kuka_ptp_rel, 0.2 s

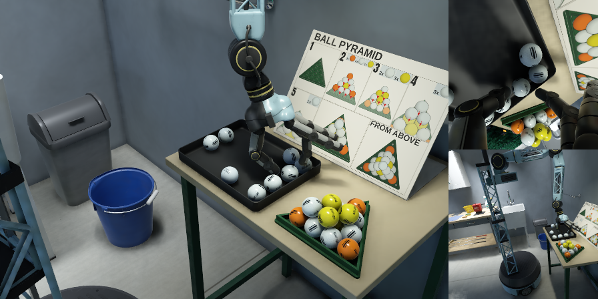R joints 24 84 -11 102 24 -20 5, 484 -396 56, 5 -39 -92, 60 -72 34, 47, tips 0 -36 176, 30 122 159, 0 34 178, -30 122 159. Torso joints 917. Camera -353 -851 736, 66 51 -56, 59 -80 -3

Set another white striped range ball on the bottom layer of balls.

PTP_REL {A1 0.04, A2 1.06, A3 0.04, A4 -0.97, A5 0.10, A6 -0.06, A7 0.08}
GRIP(42.8)
SET_thumb({thumb_x 0.0, thumb_y 2.7, thumb_z 0.0})
SET_middle({middle_x 0.0, middle_y -2.8, middle_z 0.1})
